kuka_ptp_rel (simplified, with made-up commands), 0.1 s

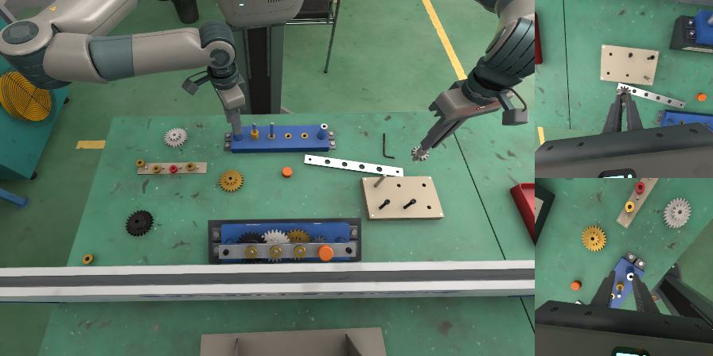R joints 89 39 -93 132 -93 88 -14, 446 -145 125, 0 1 -100, -96 -28 0, 39. L joints 88 47 -78 92 -91 100 -130, 650 325 201, 1 1 -100, 9 -100 0, 9. Torso joints 738. Base. Camera 933 -125 736, -44 7 -90, 18 98 -1

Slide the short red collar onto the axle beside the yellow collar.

R: PTP_REL {A1 0.36, A2 2.98, A3 -0.74, A4 -0.63, A5 -0.04, A6 -0.41, A7 -2.61}
L: PTP_REL {A1 0.17, A2 -0.46, A3 -0.53, A4 3.16, A5 0.63, A6 -0.44, A7 3.69}
L: GRIP(0.0)
